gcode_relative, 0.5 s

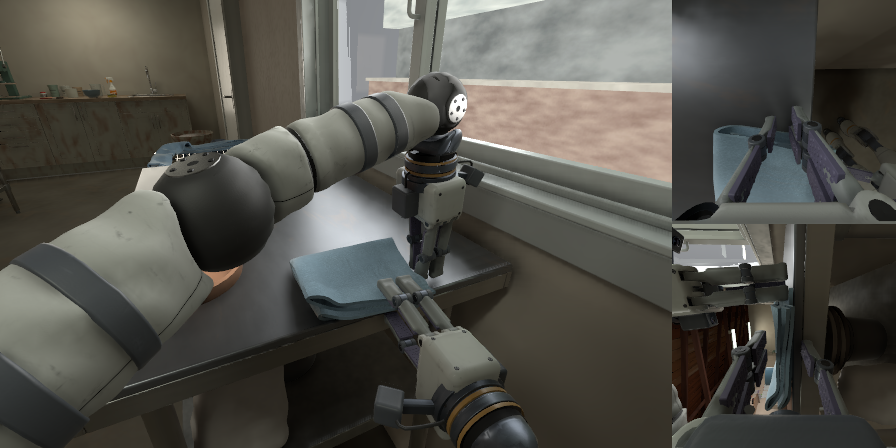R 477 74 12, 80 60 -4, -3 -2 -100, 44. L 576 55 23, 13 -4 -99, -71 -71 -6, 19. Head 21 25. Camera 143 32 284, 85 32 -43, 35 -94 0

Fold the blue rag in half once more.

T1 G91 G1 X-2.6 Y-1.4 Z0.3 A-0.4 B-0.2 C0.0 S4.4
T2 G91 G1 X0.0 Y0.0 Z0.0 A0.0 B0.0 C0.0 S18.9
